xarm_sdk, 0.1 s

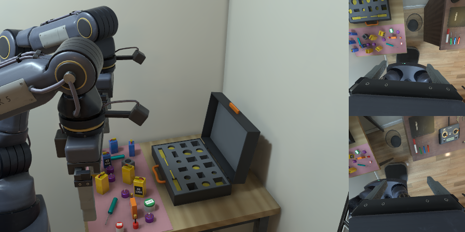R 366 -254 1255, 0 0 -100, 0 -100 0, 110. L 375 44 1237, 0 0 -100, 0 -100 0, 110. Base. Camera 445 -771 1669, 10 87 -47, 99 -12 0
right.set_servo_cartesian([366.0, -254.3, 1254.6, -179.9, 0.1, 0.0])
right.set_gripper_position(850)
left.set_servo_cartesian([375.0, 44.2, 1236.6, -180.0, 0.1, 0.0])
left.set_gripper_position(850)
base.move(0.0, 0.0, 0.0)

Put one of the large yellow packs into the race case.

right.set_servo_cartesian([366.1, -254.9, 1254.6, -179.9, 0.0, 0.0])
left.set_servo_cartesian([371.9, 57.9, 1226.9, -180.1, -0.8, 2.0])
left.set_gripper_position(541)
base.move(0.0, 0.1, 0.0)
